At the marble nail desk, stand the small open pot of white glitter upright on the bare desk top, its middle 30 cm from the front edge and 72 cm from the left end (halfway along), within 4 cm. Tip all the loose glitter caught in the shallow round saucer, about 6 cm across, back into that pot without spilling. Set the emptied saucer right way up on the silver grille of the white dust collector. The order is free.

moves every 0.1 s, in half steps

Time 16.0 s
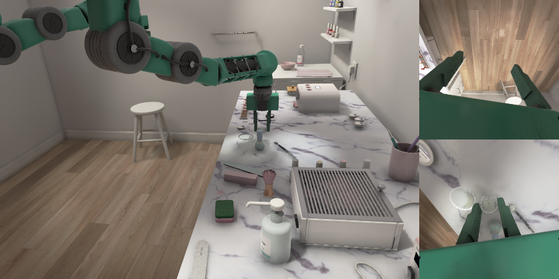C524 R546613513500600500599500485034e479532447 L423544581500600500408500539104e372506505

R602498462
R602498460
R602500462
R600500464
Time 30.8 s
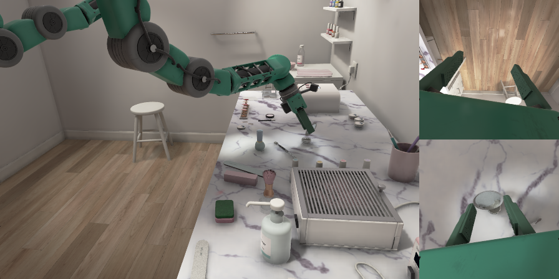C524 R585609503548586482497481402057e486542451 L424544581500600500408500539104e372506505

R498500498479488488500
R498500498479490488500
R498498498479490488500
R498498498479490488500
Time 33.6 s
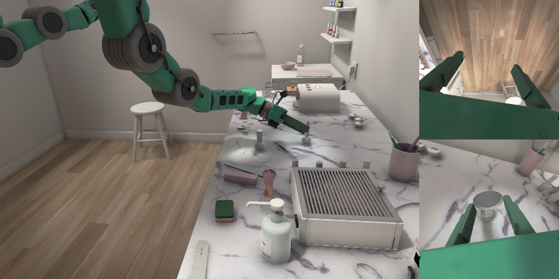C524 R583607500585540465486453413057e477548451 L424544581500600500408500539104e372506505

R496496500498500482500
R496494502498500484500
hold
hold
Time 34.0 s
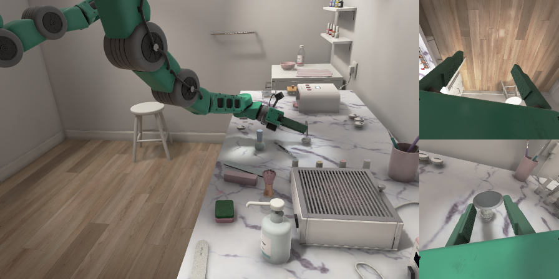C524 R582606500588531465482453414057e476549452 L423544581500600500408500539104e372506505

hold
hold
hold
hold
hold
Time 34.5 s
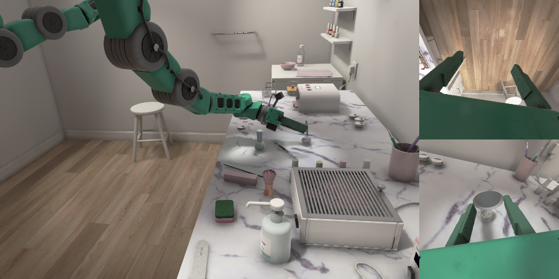C524 R582606500588531465482453414057e477549452 L424544581500600500408500539104e372506505

hold
hold
R502484496503500510500
R505468492504500522500
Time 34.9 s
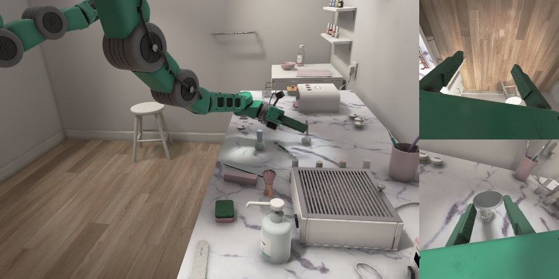C524 R583605500587534465483453413057e476549451 L423544581500600500408500539104e372506505

R506450482507502535500
R503448468508504541500
R498452440516508546500
R490464413519512550500
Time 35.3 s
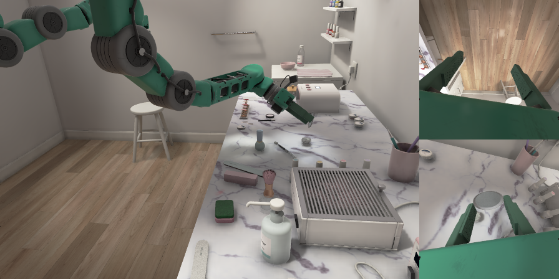C524 R583595492573560466494457410057e474548444 L424544581500600500408500539104e372506505

R484470394521514550500
R483474390521516548500
R481478386521516548500
R481482386519516548500
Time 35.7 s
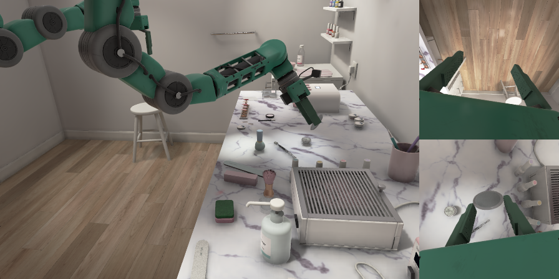C524 R579590470546584472497469405057e473547435 L424544581500600500408500539104e372506505

R479484383519516548500
R479488383519516548500
R479492383518516546500
R479498381518514544500
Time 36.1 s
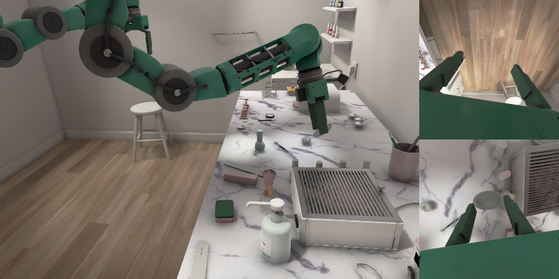C524 R575588448515597481496481402057e477543430 L424544581500600500408500539104e372506505

R479500381516514542500
R481504382516514540500
R483504384516514540500
R483506384516512540500
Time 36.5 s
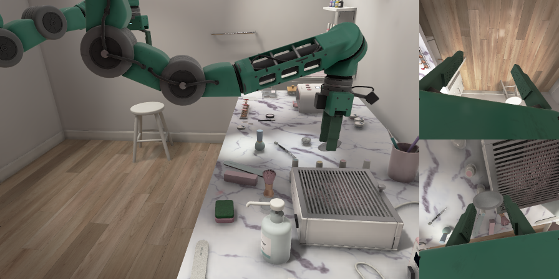C524 R572588425487599492490491401057e485538425 L424544581500600500408500539104e372506505

R481506386516512538500
R481508388514512538500
R484514398515510534500
R488522414513508529500
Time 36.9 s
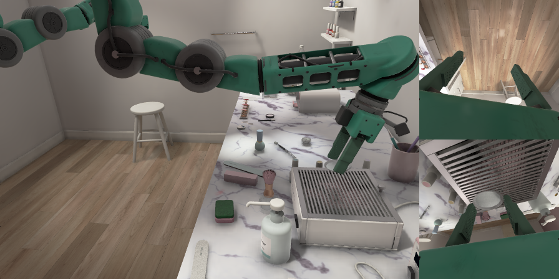C524 R568590404464593505484499401057e497529417 L424544581500600500408500539104e372506505

R491538445506506519500e541476470
R495548473
R497546494500500500500
R500536500
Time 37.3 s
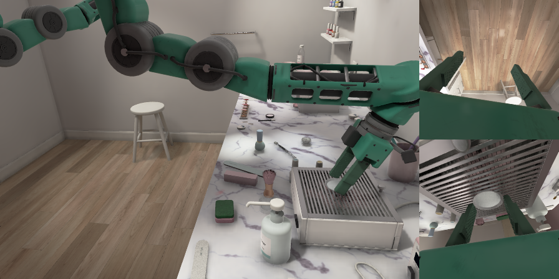C524 R567599399458590508482500402057e502527413 L423544581500600500408500539104e372506505

R502520498
hold
R500504500
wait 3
R498502502498500500510
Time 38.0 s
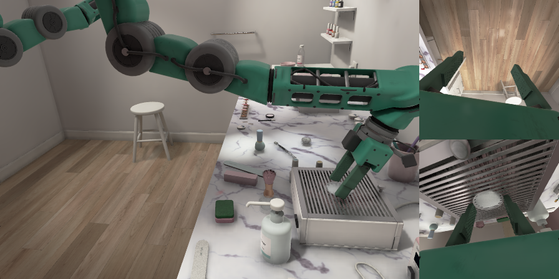C524 R568600399459591508482501402057e502529412 L424544581500600500408500539104e372506505

R498502502498500500506
hold
hold
hold
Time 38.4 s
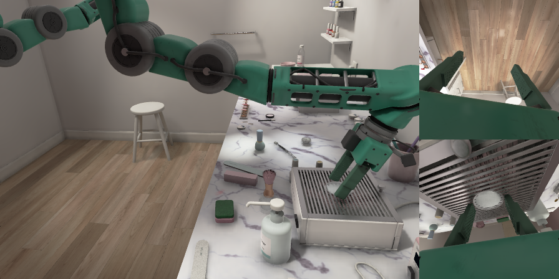C524 R568600399459591507482500402064e502529413 L424544581500600500408500539104e372506505

hold
hold
hold
R498500500
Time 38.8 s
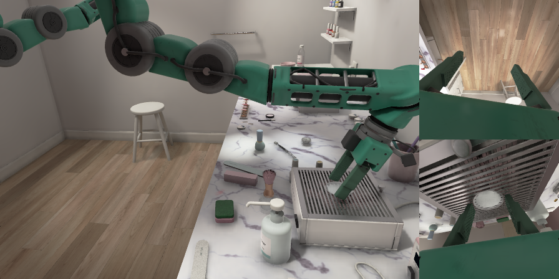C524 R568600399459591507482500402063e502529413 L424544581500600500408500539104e372506505

R498494500
R500484500502500500515
R502462500
R502444500500500500540
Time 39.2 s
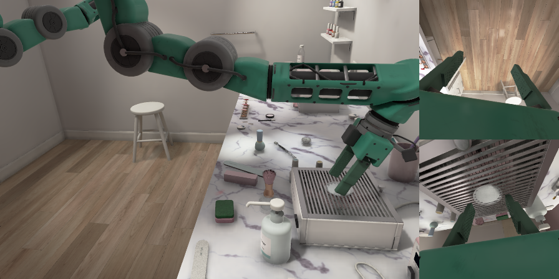C524 R567596399459591508482500402066e502527413 L424544581500600500408500539104e372506505

R502428500500500500540
R500426502
R500432500
R500446500
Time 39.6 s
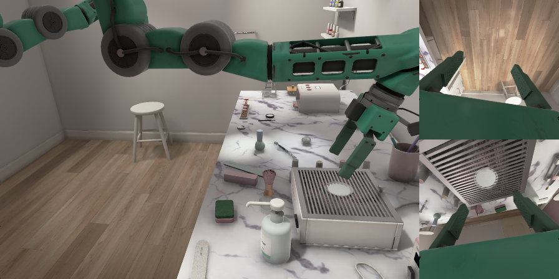C524 R568582399459591508483500402101e501520413 L424544581500600500408500539104e372506505

R500470500
hold
hold
hold
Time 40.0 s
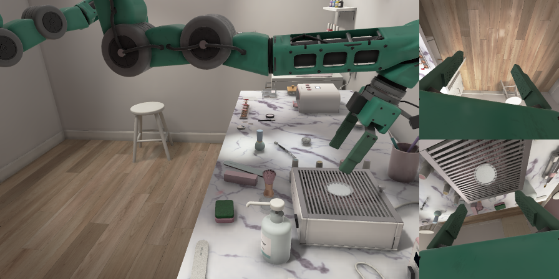C524 R568580399459591508483500402104e501517413 L424544581500600500408500539104e372506505

hold
hold
hold
hold
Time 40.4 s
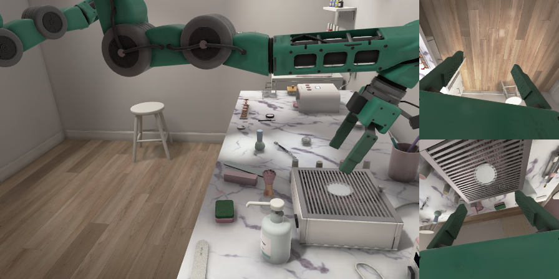C524 R568580399458591508483500402104e501516413 L424544581500600500408500539104e372506505

hold
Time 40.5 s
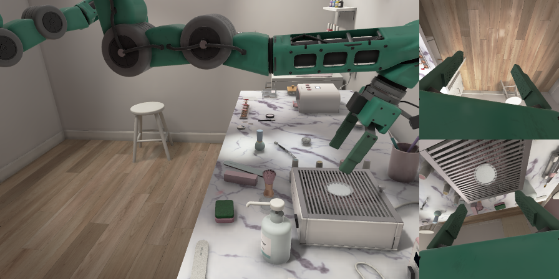C524 R568580399458591508483500402104e501516413 L424544581500600500408500539104e372506505

hold
hold
hold
hold
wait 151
done
